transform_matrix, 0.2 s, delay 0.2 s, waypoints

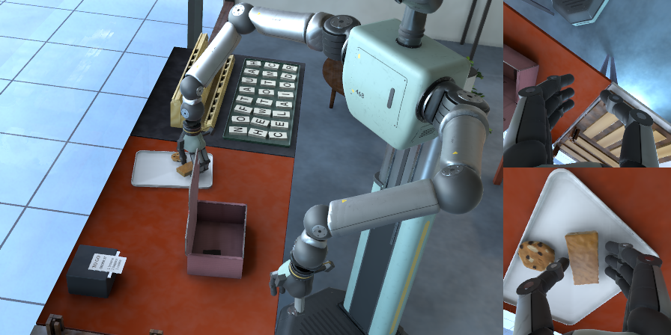R 431 -489 22, 0 -1 -100, -21 98 -1, 56, tips 0 -38 145, 23 36 146, 0 36 146, -23 36 147. L 561 255 164, -4 -25 -97, 18 95 -26, 39, tips 0 29 145, 23 -28 146, 0 -28 146, -23 -28 147. Base. Camera 1260 1029 1344, -46 -65 -60, -84 53 8
right matrix: -0.977 -0.212 0.001 0.431 -0.212 0.977 -0.005 -0.489 0.000 -0.005 -1.000 0.022; gripper: 0.056; thumb: 0.000 -0.038 0.145; index: 0.023 0.036 0.146; middle: 0.000 0.036 0.146; ring: -0.023 0.036 0.147
left matrix: -0.982 0.181 -0.044 0.561 0.186 0.950 -0.252 0.255 -0.004 -0.256 -0.967 0.164; gripper: 0.039; thumb: 0.000 0.029 0.145; index: 0.023 -0.028 0.146; middle: 0.000 -0.028 0.146; ring: -0.023 -0.028 0.147
base: 0.000 0.000 0.000

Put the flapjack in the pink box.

right matrix: -0.975 -0.221 0.001 0.431 -0.221 0.975 -0.007 -0.489 0.001 -0.007 -1.000 0.022; gripper: 0.045; thumb: 0.000 -0.033 0.145; index: 0.023 0.031 0.146; middle: 0.000 0.031 0.146; ring: -0.023 0.031 0.147
left matrix: -0.982 0.181 -0.044 0.561 0.187 0.950 -0.250 0.256 -0.003 -0.254 -0.967 0.164; gripper: 0.040; thumb: 0.000 0.030 0.145; index: 0.023 -0.029 0.146
